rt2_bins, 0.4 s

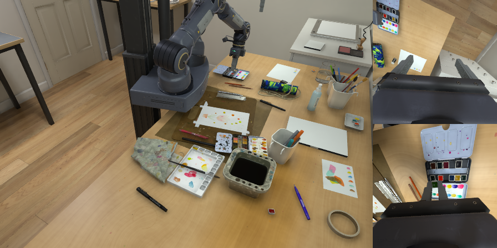R 291 271 796, -6 -19 -98, 27 94 -20, 14. L 395 578 1063, 0 0 -100, 0 100 0, 110. Base. Camera 342 -1070 1438, -19 75 -63, 97 25 1

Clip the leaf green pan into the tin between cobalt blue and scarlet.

0 130 146 121 128 128 128 234 128 128 128 128 128 128 0 128 128 128
